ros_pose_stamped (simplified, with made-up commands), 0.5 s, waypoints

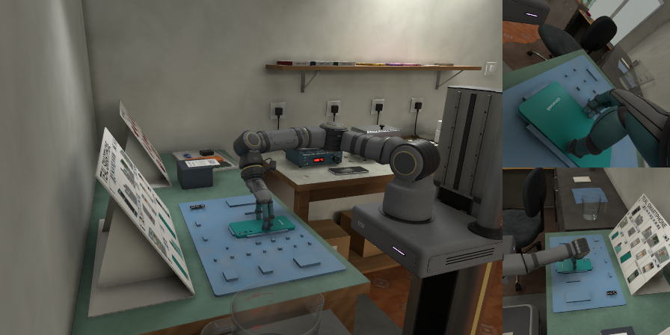R 474 -71 27, 1 0 -100, 1 100 0, 50, tips 12 7 105, 17 70 105, 3 70 105. Base. Camera 804 749 452, -32 -90 -30, -94 33 1
pose: {position: {x: 0.4735, y: -0.0708, z: 0.0273}, orientation: {x: 0.004, y: 1.000, z: 0.001, w: 0.005}}
gripper: {position: 0.0500}
thumb: {thumb_x: 0.0123, thumb_y: 0.0074, thumb_z: 0.1047}
index: {index_x: 0.0174, index_y: 0.0704, index_z: 0.1051}
middle: {middle_x: 0.0033, middle_y: 0.0696, middle_z: 0.1050}
base: {forward: 0.0000, left: 0.0000, turn_left: 0.000}

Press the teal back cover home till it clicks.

pose: {position: {x: 0.4730, y: -0.0701, z: 0.0380}, orientation: {x: 0.004, y: 1.000, z: 0.001, w: 0.005}}
gripper: {position: 0.0504}
thumb: {thumb_x: 0.0124, thumb_y: 0.0085, thumb_z: 0.1043}
index: {index_x: 0.0175, index_y: 0.0707, index_z: 0.1051}
middle: {middle_x: 0.0034, middle_y: 0.0718, middle_z: 0.1058}
base: {forward: 0.0000, left: -0.0001, turn_left: 0.000}
